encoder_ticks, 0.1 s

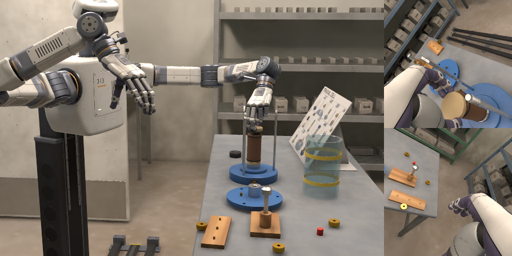R joints 118 76 -85 109 -93 87 -147, 497 -380 347, 0 0 -100, 100 0 0, 96, tips 15 -12 123, 21 106 124, 4 106 125, -13 107 122, -28 104 102. L joints 86 41 -74 69 114 -81 -64, 624 200 192, 6 -1 -100, 1 100 -1, 42, tips 15 -17 124, 24 -74 125, 6 -74 125, -10 -43 56, -22 -42 51. Torso joints 639. Base. Camera 1198 -1391 577, -45 86 -23, 89 46 0
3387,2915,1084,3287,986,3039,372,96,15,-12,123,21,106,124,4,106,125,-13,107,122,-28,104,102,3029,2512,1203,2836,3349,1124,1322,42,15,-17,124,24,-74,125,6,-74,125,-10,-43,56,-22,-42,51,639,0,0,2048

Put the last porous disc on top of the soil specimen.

3390,2912,1086,3283,988,3044,371,96,15,-12,123,21,106,124,4,106,125,-13,107,122,-28,104,102,3028,2509,1189,2842,3354,1142,1325,27,16,-29,122,24,-68,124,6,-69,124,-11,-43,55,-21,-41,51,635,0,0,2048
